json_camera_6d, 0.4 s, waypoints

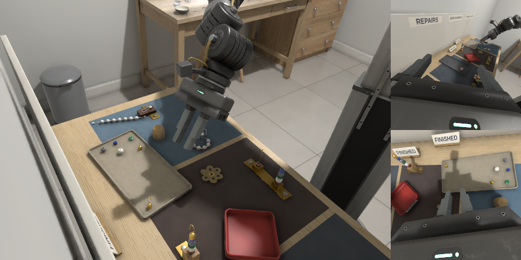R -24 22 619, -43 89 15, -76 -45 48, 21. L 346 225 212, -89 -11 44, 43 -52 74, 110. Base. Camera 507, 4 -76 -65
{"right": {"position": [-0.024, 0.022, 0.619], "rotation": [-0.490, -0.095, -0.866, -0.756, -0.448, 0.477], "gripper": 0.021}, "left": {"position": [0.346, 0.225, 0.212], "rotation": [-0.142, -0.847, -0.513, 0.429, -0.519, 0.739], "gripper": 0.110}, "base": [0.000, 0.000, 0.000]}

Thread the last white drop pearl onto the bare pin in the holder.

{"right": {"position": [-0.172, 0.015, 0.662], "rotation": [-0.650, -0.227, -0.725, -0.508, -0.579, 0.637], "gripper": 0.021}, "left": {"position": [0.346, 0.224, 0.212], "rotation": [-0.142, -0.847, -0.513, 0.429, -0.519, 0.739], "gripper": 0.110}, "base": [0.000, 0.000, 0.000]}
